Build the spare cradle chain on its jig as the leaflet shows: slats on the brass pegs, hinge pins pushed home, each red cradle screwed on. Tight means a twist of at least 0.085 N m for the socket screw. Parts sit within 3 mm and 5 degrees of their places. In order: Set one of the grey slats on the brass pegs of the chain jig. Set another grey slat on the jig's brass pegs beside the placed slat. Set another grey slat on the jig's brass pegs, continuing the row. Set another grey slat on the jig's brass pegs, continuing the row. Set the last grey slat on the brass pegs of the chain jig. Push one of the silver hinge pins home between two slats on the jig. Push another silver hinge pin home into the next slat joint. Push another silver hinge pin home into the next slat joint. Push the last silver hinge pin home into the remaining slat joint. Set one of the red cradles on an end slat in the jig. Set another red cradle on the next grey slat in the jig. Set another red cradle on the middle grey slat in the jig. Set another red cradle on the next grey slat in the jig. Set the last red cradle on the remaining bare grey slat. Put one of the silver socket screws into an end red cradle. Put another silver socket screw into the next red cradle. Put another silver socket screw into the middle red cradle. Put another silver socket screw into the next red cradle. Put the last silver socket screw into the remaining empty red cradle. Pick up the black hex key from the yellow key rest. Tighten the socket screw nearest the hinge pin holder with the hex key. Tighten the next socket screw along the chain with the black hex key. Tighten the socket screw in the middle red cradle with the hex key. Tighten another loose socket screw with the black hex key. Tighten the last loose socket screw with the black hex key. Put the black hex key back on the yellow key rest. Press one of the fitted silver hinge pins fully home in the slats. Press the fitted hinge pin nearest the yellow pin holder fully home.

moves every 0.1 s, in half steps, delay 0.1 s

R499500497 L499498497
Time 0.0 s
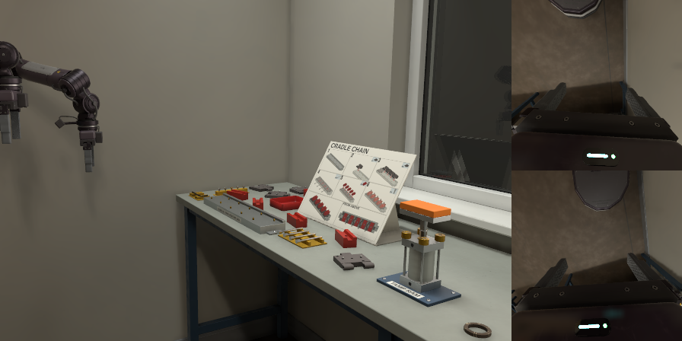C510 R336537567500600500475500597110e295451497 L359570650500600500475500597110e288484670

L499500497
Re507494504 Le507498498
Re511488505 Le506492500
R496500499e515482505 Le508490502
R496502499e519478506 L496500499e510488503
Re521472507 Le510484501
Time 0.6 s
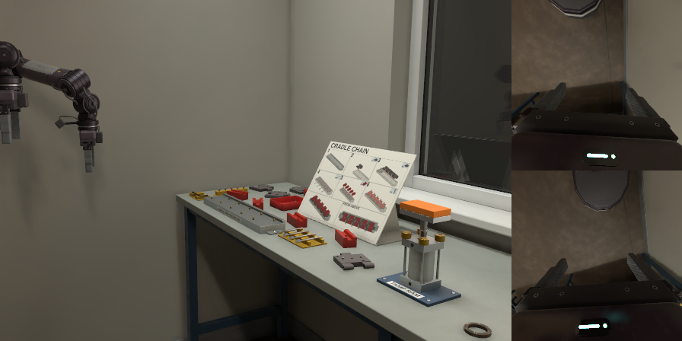C510 R336537567500600500475500597110e297448497 L359570650500600500475500597110e288483670

Re522470509 Le512480502
Re524468510 Le512480502
Re524468512 Le512480502
Re524468512 Le512482502
Re524470512 Le513482500
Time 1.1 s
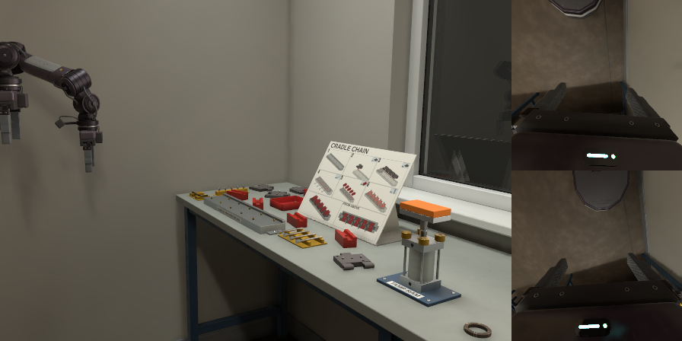C510 R336537567500600500475500597110e302440499 L359570650500600500475500597110e290477672

R499498497e523470513 Le513482500
Re521474513 Le513484498
Re517480512 Le511486497
Re514484509 L499496497e509490497
Le507494498
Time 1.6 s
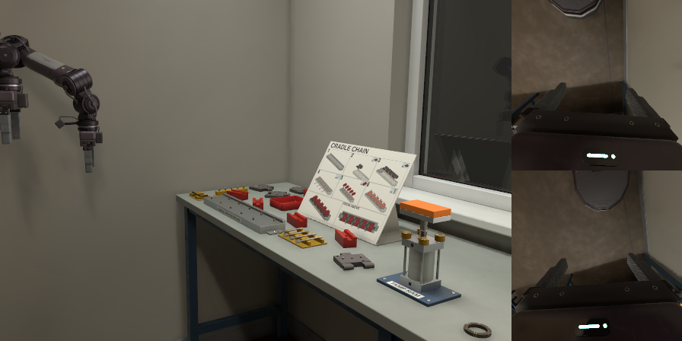C510 R336537567500600500475500597110e307432501 L359570650500600500475500597110e292472672

hold
hold
hold
R499500491500508500500e515508492
R497508482500518500500e530520478
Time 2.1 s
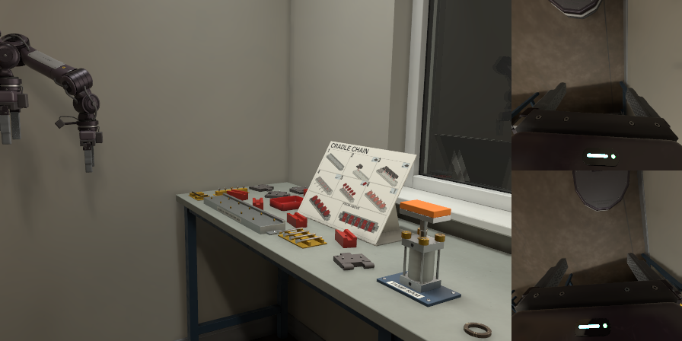C510 R336537567500600500475500597110e308431502 L359570650500600500475500597110e293471672

R497518468500534500500e542532465
R497526455500548500500e548542452
R497530449501554498500e544548447
R496532446500558500500e540552445
R496532446500560500500e536556446
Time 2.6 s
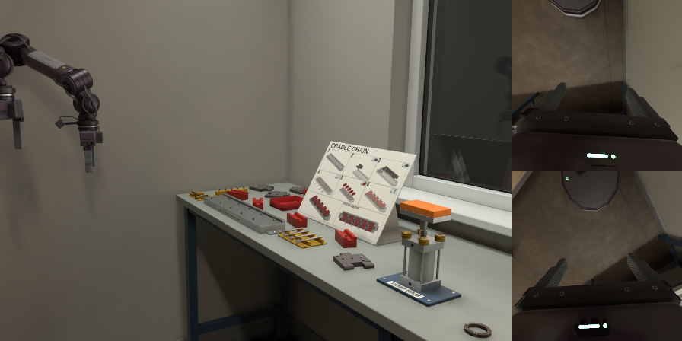C510 R336544557500600500515500599110e318440491 L359570650500600500475500597110e293471672

R498532447500558500500e526554450
R497532449500558500500e522556450
R495532448498558499500e515556450
R496532446498560499500e504546455
R498532447501560498500
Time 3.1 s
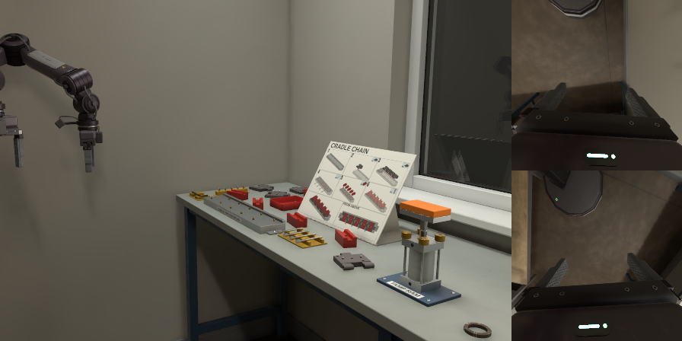C510 R335553542500600500567500575110e325455475 L359570650500600500475500597110e293471672

R497532449501558498500
R497532449498558499500
R497532449498558499500
R497532449500558500500
R495532448500558500500
